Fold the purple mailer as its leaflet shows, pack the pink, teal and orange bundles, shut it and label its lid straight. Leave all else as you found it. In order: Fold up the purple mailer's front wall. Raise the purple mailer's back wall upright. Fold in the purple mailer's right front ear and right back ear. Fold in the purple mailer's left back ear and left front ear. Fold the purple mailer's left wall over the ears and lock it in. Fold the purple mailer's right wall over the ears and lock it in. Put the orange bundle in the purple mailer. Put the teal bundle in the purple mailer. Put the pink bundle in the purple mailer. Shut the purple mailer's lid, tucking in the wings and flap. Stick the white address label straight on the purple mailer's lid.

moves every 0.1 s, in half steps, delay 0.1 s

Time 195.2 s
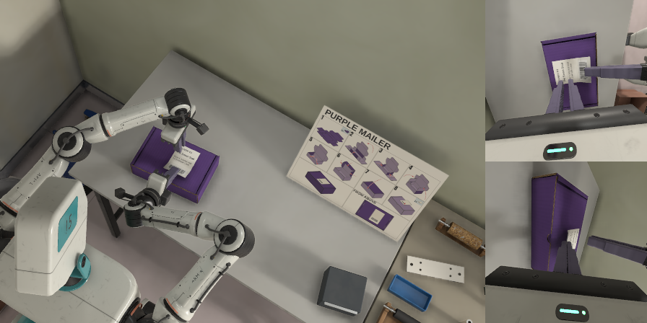C565 R480900421535557574524418552000e521832346 L484892436501600499459499409013e415838409

L508546497
L502544501
L500538500
R500500500 L500528500
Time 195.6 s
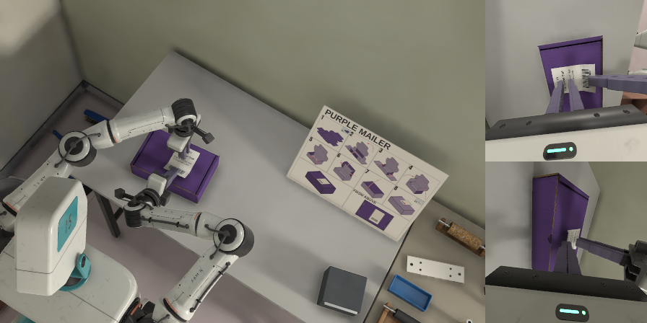C565 R480901421535557574524418552000e521832347 L486901435500600500458499409013e417843409

L500520500
L500512500
hold
hold
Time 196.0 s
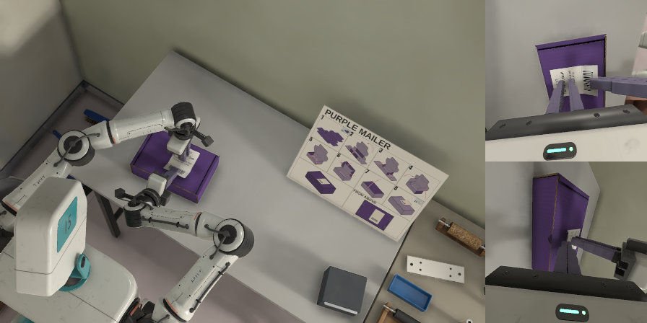C565 R480901421535557574524418552000e521832347 L486904435500600500459500409013e416844410

R500500500500498500513
hold
hold
hold
R501498498
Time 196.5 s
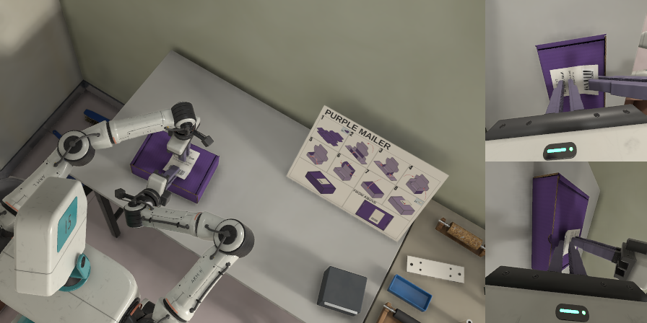C565 R480901421534557574524418552013e521832346 L486904435500600500458500409013e416844410

R501496498
R496488489
R487476472
R486466460
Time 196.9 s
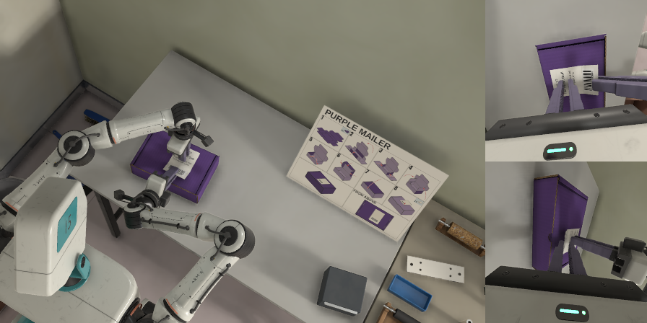C565 R479899419534557574524418552013e522831346 L486904435500600500459500409013e416844410

R492464456 L500510500
R512464457e515470465 L497498496
R537464460 L495478488
R560464464 L489464472
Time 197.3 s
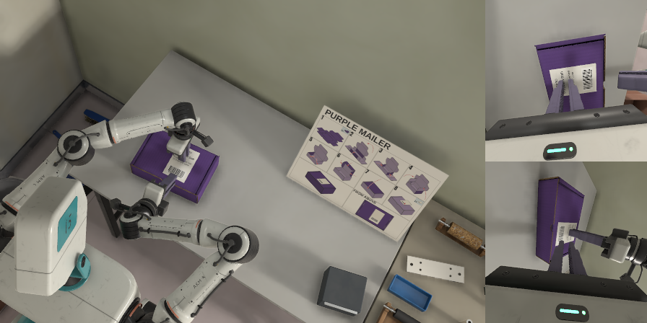C565 R480891409534557575523418552013e524826341 L486904434500600500458500409013e416844410

R577464464 L480470455
R585464468 L475488450
R581468470e548508392 L476502453
R565474476 L484514468
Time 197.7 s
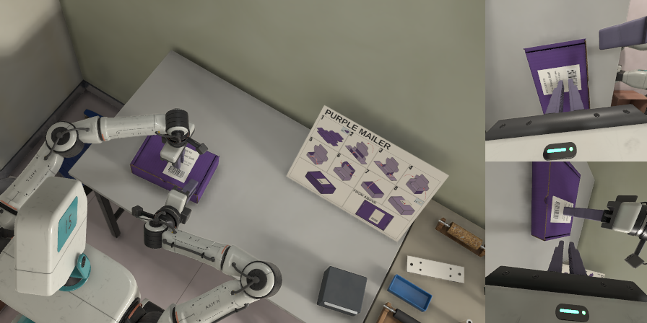C565 R497883402534557575524418552013e537825320 L482899425500600500458500409013e409840414

R543482485 L494526486
R524492492 L499532497
R511498496 L500528500
L498518499
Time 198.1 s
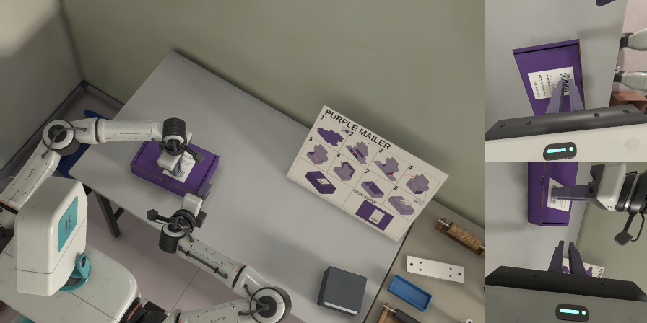C565 R506879398534558575524418553013e543827305 L480904422500600500459500409013e406842416

hold
hold
hold
hold
R499500502500500500540 L500478500500500500540e500484496
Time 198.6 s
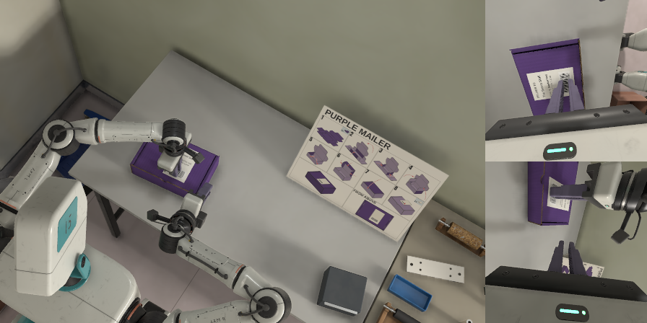C565 R506879398534557575524418552013e543827305 L480905422500600500459500409013e406842417

R499500502500500500540 L497450501500500500540e500468491
R500498500500500500540 L484436506500500500540
R500498500500500500540 L468440511499500502540
R500500500500500500533 L447448521499500502540
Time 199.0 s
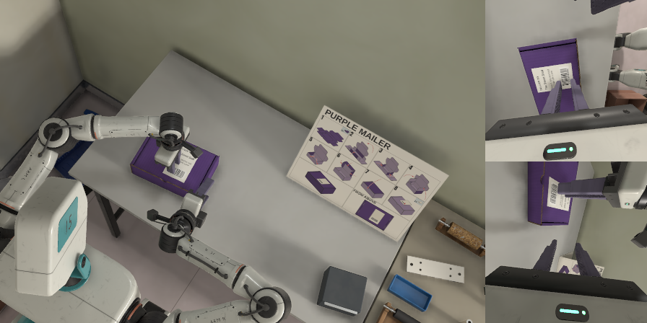C565 R506879399534558574524418552053e543827305 L478894423500600500459500409034e404837416

L431456527500500500535
L422460529
L419460530
L419460530
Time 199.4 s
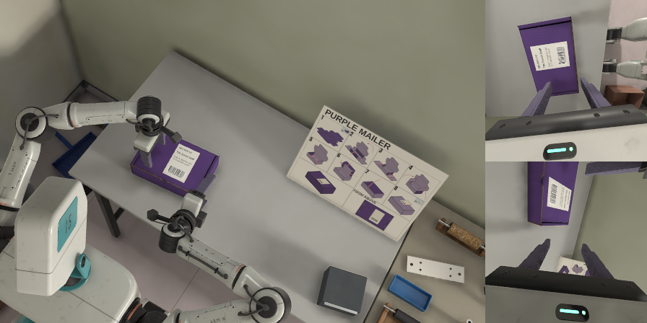C565 R506879399534557574524418552080e543827305 L462885428500600501459501409080e391832420

L426464529
L454478518
hold
L500500500499500502500
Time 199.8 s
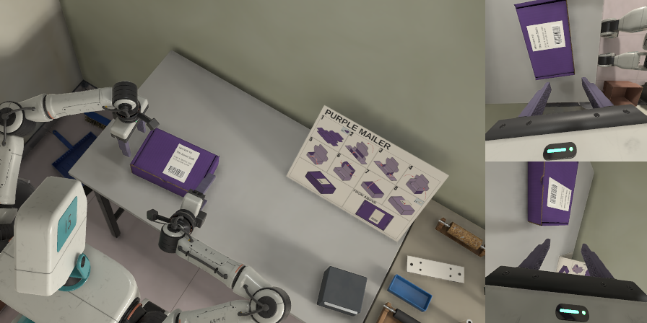C565 R506879399534558574523418552080e543827305 L449878433500600500459500409080e378830422

hold
hold
hold
hold
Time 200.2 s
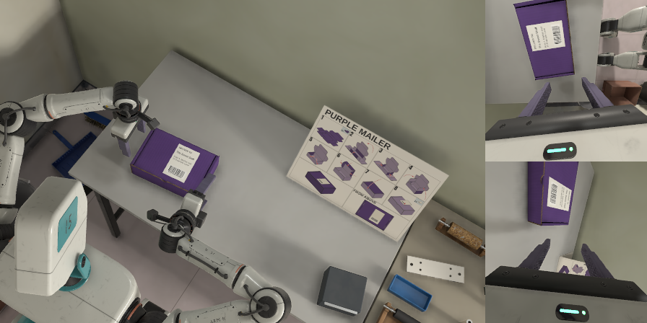C565 R506879399534558574524418553080e543827305 L450878433500600500459500409080e378830422

hold
hold
hold
hold
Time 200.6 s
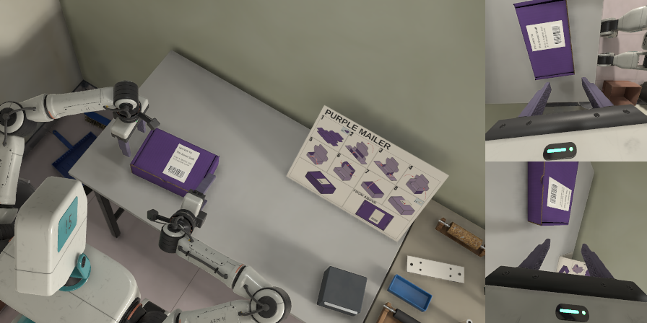C565 R506879399534558574524418552080e543827305 L450878433500600500459500409080e378830422

hold
hold
hold
hold
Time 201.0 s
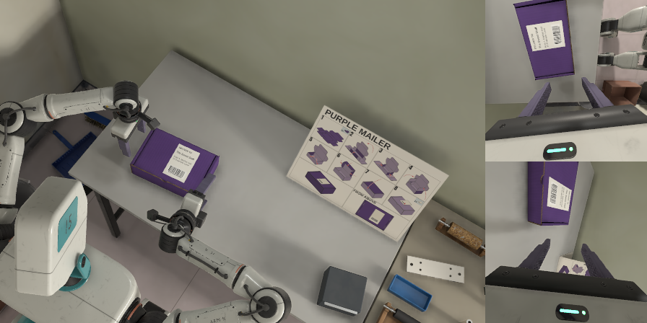C565 R506879399534558574524418552080e543827305 L450878433500600500459500409080e378830422

done
